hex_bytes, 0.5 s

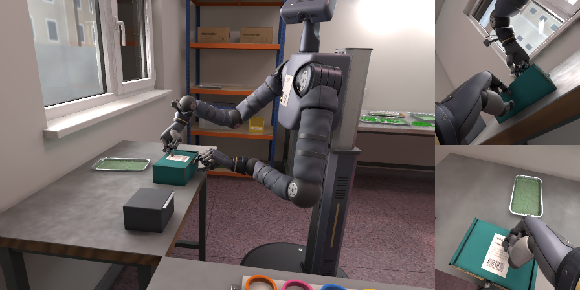R -178 384 1083, 22 83 -51, -92 35 18, 0, tips 21 44 80, 18 43 122, 6 43 74, -10 40 66, -23 39 59. L -69 418 1052, -87 49 -2, 49 86 -10, 5, tips 15 -32 124, 16 -61 125, 6 -44 74, -10 -41 66, -21 -39 60. Base. Camera 467, 1 30 95, 100 -2 0

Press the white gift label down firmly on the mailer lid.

7AD6098AD7697FF79DFFF8008008007ED830811800800800800800800800800800800800800800800800F1E800800800800800800800800800800800800800800800800800800
